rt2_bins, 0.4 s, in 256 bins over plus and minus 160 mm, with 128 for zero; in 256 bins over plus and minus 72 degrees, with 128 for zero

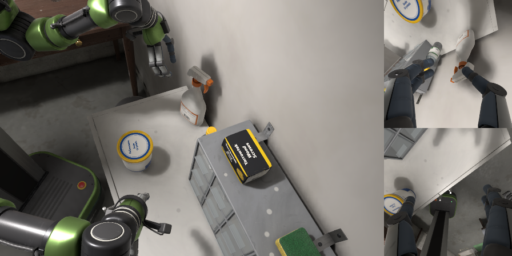R 658 -70 1082, 4 6 -100, 20 -98 -5, 126, tips 0 -75 146, 12 74 147, -12 74 147. L 552 365 1157, 44 -11 -89, -7 98 -16, 54, tips 0 36 145, 12 -34 147, -12 -35 147. Camera 766 -168 1778, -11 50 -86, 93 35 9

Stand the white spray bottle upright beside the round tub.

0 128 128 128 128 128 128 0 128 128 128 128 128 128 128 128 128 161 160 133 149 137 93 146 128 128 128 128 128 128 128 128 128
